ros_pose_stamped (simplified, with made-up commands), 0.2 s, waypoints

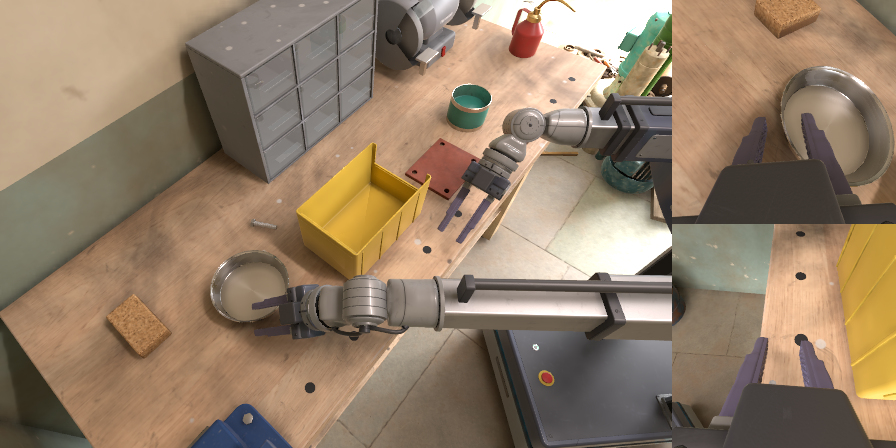R 607 -111 49, 55 53 -64, 70 -72 0, 32. L 987 40 49, 74 -20 -64, 6 -93 36, 34. Camera 851 315 744, -2 -56 -83, -100 7 -3
right_pose: {position: {x: 0.6073, y: -0.1111, z: 0.0491}, orientation: {x: -0.840, y: -0.340, z: -0.393, w: 0.158}}
right_gripper: {position: 0.0317}
left_pose: {position: {x: 0.9872, y: 0.0404, z: 0.0493}, orientation: {x: 0.899, y: 0.104, z: 0.395, w: 0.155}}
left_gripper: {position: 0.0344}

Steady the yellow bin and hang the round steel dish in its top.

right_pose: {position: {x: 0.6072, y: -0.1111, z: 0.0492}, orientation: {x: -0.839, y: -0.340, z: -0.393, w: 0.159}}
left_pose: {position: {x: 1.0005, y: 0.0390, z: 0.0367}, orientation: {x: 0.915, y: 0.099, z: 0.357, w: 0.159}}
